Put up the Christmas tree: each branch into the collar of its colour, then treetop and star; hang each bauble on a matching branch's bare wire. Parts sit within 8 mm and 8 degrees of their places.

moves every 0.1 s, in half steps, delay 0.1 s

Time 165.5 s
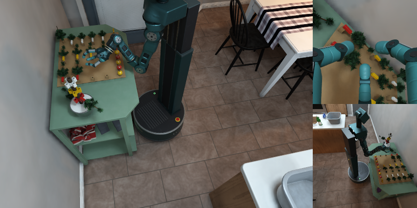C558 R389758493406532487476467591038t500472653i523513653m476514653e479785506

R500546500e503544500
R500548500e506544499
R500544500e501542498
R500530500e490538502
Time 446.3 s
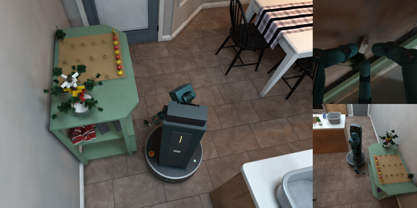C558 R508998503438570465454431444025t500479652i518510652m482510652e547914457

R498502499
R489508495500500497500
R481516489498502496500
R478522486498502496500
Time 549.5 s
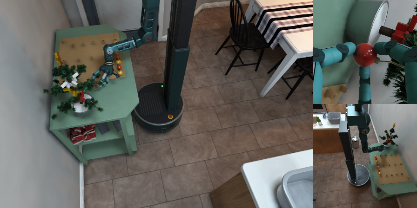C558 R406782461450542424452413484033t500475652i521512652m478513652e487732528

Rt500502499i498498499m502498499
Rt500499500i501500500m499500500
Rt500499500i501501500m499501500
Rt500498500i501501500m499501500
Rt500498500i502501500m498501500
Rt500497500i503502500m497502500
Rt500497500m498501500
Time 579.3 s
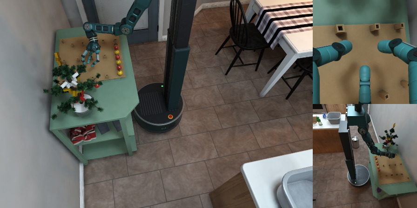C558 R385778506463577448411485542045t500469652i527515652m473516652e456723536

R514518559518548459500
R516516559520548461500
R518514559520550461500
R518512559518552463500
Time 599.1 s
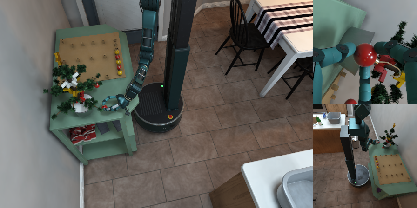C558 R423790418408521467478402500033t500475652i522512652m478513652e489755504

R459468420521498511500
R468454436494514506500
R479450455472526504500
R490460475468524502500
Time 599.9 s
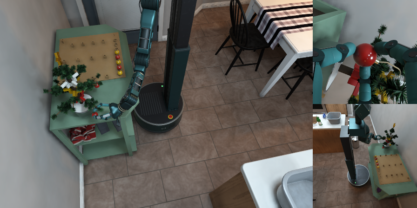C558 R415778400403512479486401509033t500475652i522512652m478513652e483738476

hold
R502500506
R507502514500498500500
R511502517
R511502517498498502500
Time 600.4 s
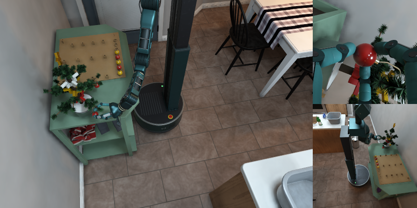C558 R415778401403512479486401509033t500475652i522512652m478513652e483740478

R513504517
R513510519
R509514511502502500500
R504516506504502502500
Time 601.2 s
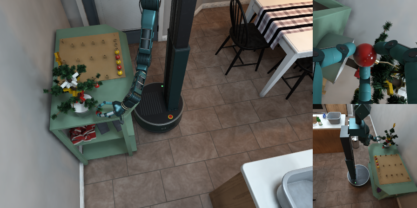C558 R419782406403511479487401506033t500475652i522512652m478513652e485744483

R500506504508500502500i489494495m510493495
R498504502506500502500
R498504504506500500500
R498504504506500500500
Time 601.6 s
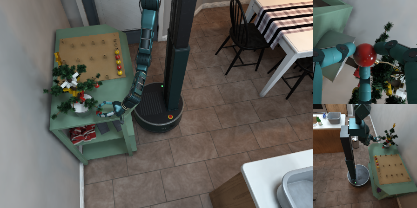C558 R418783407403511479489401500033t500475652i521512652m478513652e485743482

hold
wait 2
Rt500505498i492496497m508495497
Rt500502499i497499499m503498499
Rt500499500i501500500m499500500
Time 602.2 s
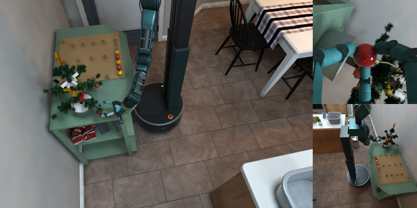C558 R418783407403511479489401498034t500475652i522513652m478513652e485743482

Rt500499500m499501500
Rt500498500i501501500m499501500
Rt500497500i502501500m498501500
Rt500497500i503501500m498501500
hold
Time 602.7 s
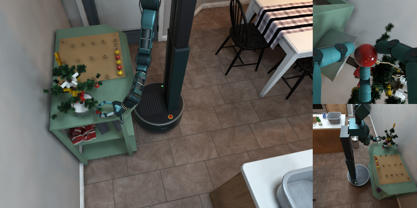C558 R418784407403512479489401498039t500473652i524514652m476514652e485743482

Rt500498500i502501500
Rm499501500
R502498500
R512498501t500499501
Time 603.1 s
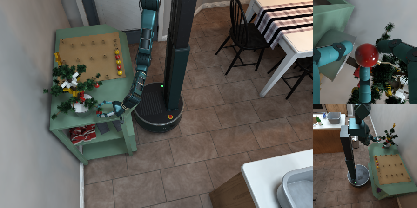C558 R418784407403512479488401498043t500470652i526515652m474515652e485743482

R524498505
R535496508
R541494510
R537494510
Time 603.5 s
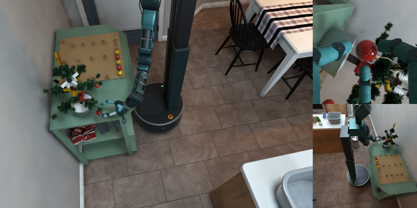C558 R423783408403512479488401498045t500469653i527515653m473515652e487745484

R528496506
R514498503
hold
R500500500
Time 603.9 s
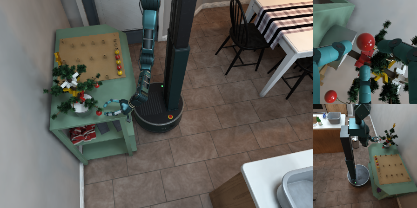C558 R429782410403512479488401498045t500469653i527515653m473515652e490747486

hold
R500498502498500500500
R499494510488504501500
R497488522474506502500
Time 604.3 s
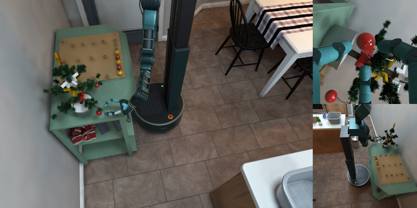C558 R429782410403511479489401500045t500469653i527515653m473515652e490747486

R498476536458504505500
R499466548448498507500
R499462556442492506500
R496460562438490500500
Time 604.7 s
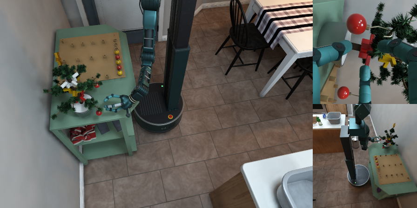C558 R429776418402502478491406532045t500469653i527515653m473515652e491754499

R490466561437496490500
R483476557439502482500
R481486551440504474500
R483490545442506469500
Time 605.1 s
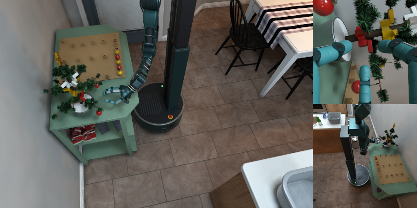C558 R426770431403501477482431571045t500469653i527515653m473515652e493760520

R482492541444508467500
R484494539446508465500
R486494535446510463500
R488494531446510463500
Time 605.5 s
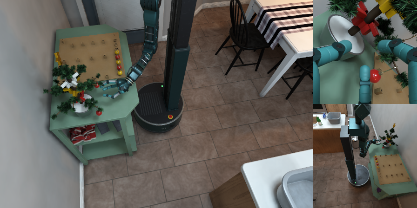C558 R423768440404518478474473593045t500469653i527515653m473515652e495760530

R490494529448508463500
R490490527448508463500
R491488525448508463500
R493484522448508463500
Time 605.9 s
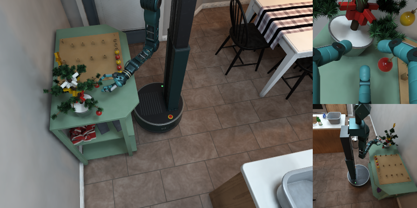C558 R421767446410535474480520596045t500469653i527515653m473515652e497760536

R493480522448508463500
R493476520448508463500
R493470522446508463500
R491466525444508465500
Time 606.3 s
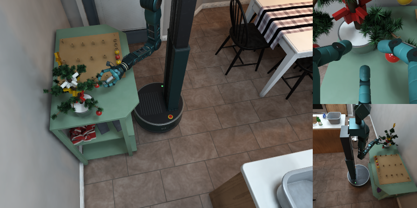C558 R420762451421547461496560580045t500469653i527515653m473515652e501760540

R490460533444508465500
R486456541448510467500
R478462561468514476500
R471474582493518484500
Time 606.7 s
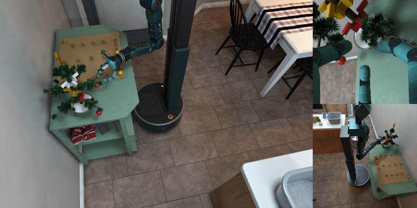C558 R418754458430548447520584550045t500469653i527515653m473515652e505759543

R469500590524520497500
R469522590550518505500
R473532588564514506500
R477532588566512506500
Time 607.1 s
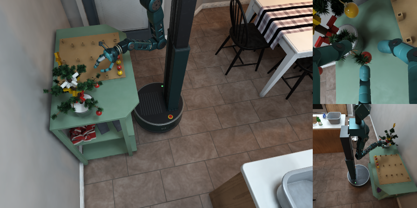C558 R411755478425559469529571564045t500469653i527515653m473515652e510759543

R480530591566508502500
R482528597564508496500
R486524599554508491500
R492522601541510487500
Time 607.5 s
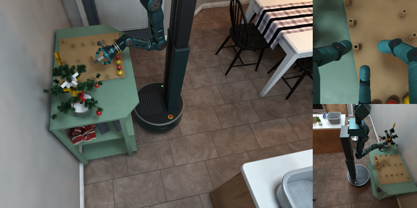C558 R407762500424565504534533588045t500469653i527515653m473515652e510759540

R496520600525514482500
R502518602507520478500
R508516600488526475500
R512514591473528478500
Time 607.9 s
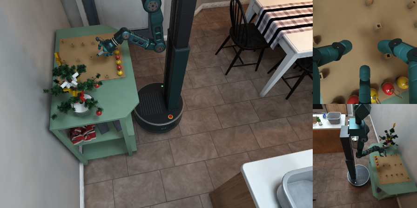C558 R407766522436574521547516587045t500469653i527515653m473515652e509759535

R517512585463532480500
R525514579459534480500
R531514576459532482500
R539518574459532482500
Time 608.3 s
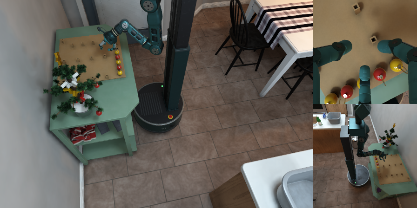C558 R412770540452587511568529567045t500469653i527515653m473515652e506760530

R548524569457532481500
R556530567457530481500
R560538562459530480500
R558542557461528480500
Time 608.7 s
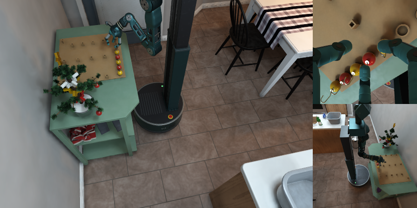C558 R424776555465593490585536538045t500469653i527515653m473515652e501760527

R543534541469522484500
R526524526479516491500
R511514511490508495500
hold
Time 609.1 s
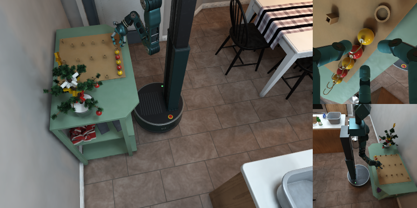C558 R432782562471592474592534517045t500469653i527515653m473515652e498760528

hold
hold
R494518494
R487538491500502500500
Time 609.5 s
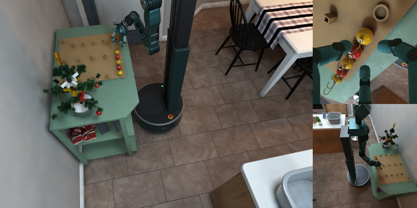C558 R432783562471592474593534517045t500469653i527515653m473515652e498760529

R485548487
R483550485
R485546487
R489536491
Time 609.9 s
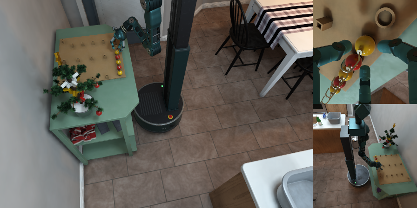C558 R428793559472592474593533516045t500469653i527515653m473515652e500760526

R492526494
R494518494
R498510496
hold
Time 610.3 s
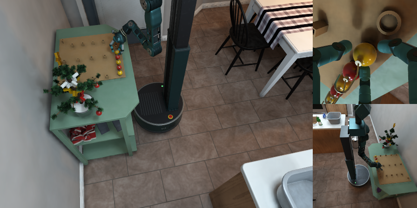C558 R427799558471592474593533516045t500469653i527515653m473515652e501760525

hold
Rt500504500i498499500m502499500
Rt500506500i496497500m504498500
Rt500506500m504498500
Rt500506500i496497500m504498500
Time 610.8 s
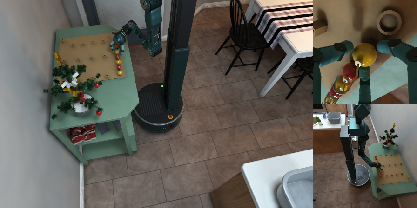C558 R427799557471592474593533516040t500473653i525514653m475514652e501760525

Rt500500499i496497500m504498500
R500500500t500502499i499499500m501500500
Rt500506498i495497498m504497498
Rt500510497i491495496m508495496
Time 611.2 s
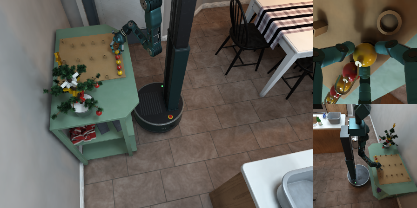C558 R427799557471592474593533516036t500474653i523513653m477513653e501760525

Rt500511496i488493494m511493495
R500498500504496498500
R498498500510492495500
R496496498513486491500
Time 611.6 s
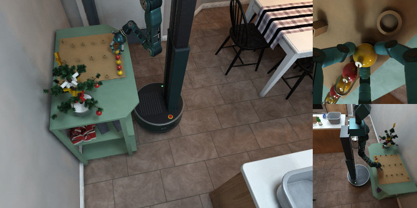C558 R427799558472593475593533518033t500476653i522512652m478513652e501760525

R498496498517480489500
R498498498519478487500
R496498496521478485500
R496498496521478485500
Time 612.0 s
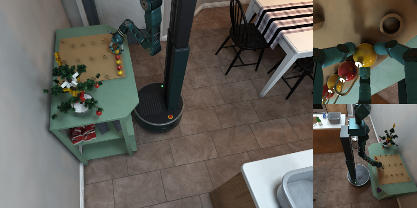C558 R427798557482597484592522533033t500476653i522512652m478513652e500760528

R498498496521476487500
R498498496521476487500
R498498496521478487500
R498500496521478487500
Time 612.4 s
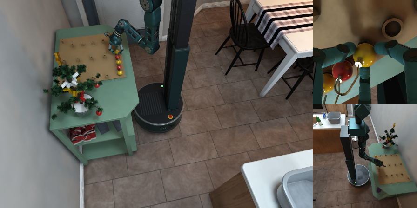C558 R426798557495600498586505552033t500476653i522512652m478513652e496760531

R498500496521476485500
R498502496521476485500
R498502496519478487500
R498502496519480487500
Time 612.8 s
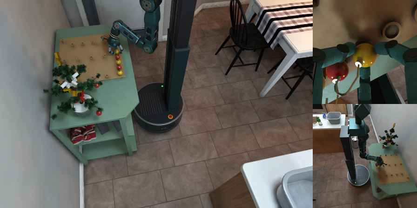C558 R426798557505599515575486565033t500476653i522512652m478513652e493760533

R500502496517482489500
R500502498511486491500
R500502498508490494500t500507498i492495497m508495497
R498500500t500503499i497498499m503498499
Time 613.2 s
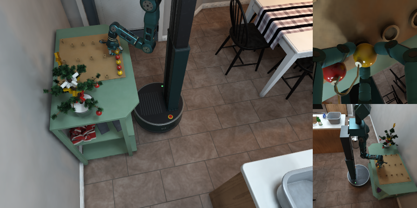C558 R426799556510595528564472572033t500476653i522512652m478513652e491760534

Rt500499500i501500500m499500500
R500500500500500500500t500499500m499501500
Rt500498500i501501500m498501500
Rt500498500i502501500m498501500
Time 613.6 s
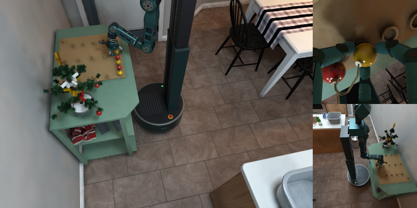C558 R426799556511595530562470573037t500474653i523513653m477514652e490760534

Rt500495500i504502500m496502500
Rm498501500
Rm498501500
Rt500499499
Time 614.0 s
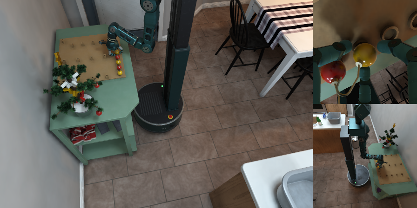C558 R426799556511595530562470573045t500469653i527515653m474515653e490760534

hold
R502500502496504504500
R502500502493508510500
R502498502487512517500
R504498504483514523500
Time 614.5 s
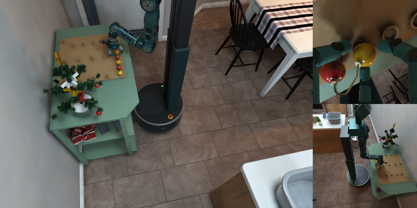C558 R426799556508596527565474572046t500468652i527516653m473516653e492760533

R504500504482516525500
R504500502482518525500
R504500502482518525500
R504502504482518525500
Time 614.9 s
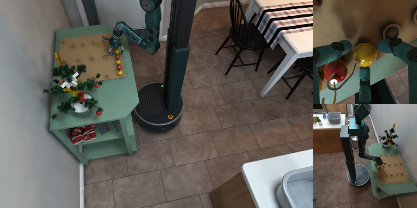C558 R426799557493599514576496565046t500468652i527516653m473516653e499760530

R502502504482518525500
R504500502482516525500
R504502502482516525500
R504502502482518525500
